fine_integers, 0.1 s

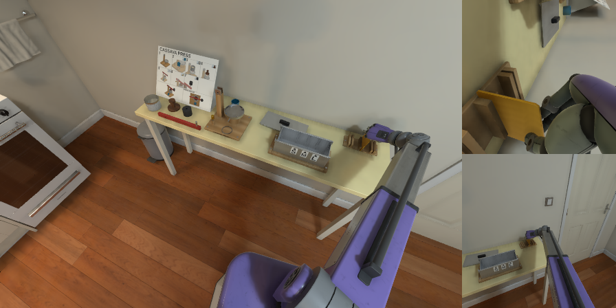R 865 -306 83, 72 -16 -68, 22 98 0, 6, tips 15 37 122, 24 57 122, 6 58 123, -9 31 78, -19 32 70. Base. Head 16 53. Camera 28 190 818, 58 17 -80, 27 -96 0
86538,-30557,8315,2541,23043,-1049,578,1514,3683,12208,2396,5736,12182,619,5786,12317,-883,3146,7834,-1855,3189,7040,0,0,0,2782,9252

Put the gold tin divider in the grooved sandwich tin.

86545,-30564,8062,2544,23045,-1057,11,1514,4082,12209,2396,5385,12115,619,5370,12318,-921,3163,7784,-1817,3212,7088,4,9,-6,2780,9251
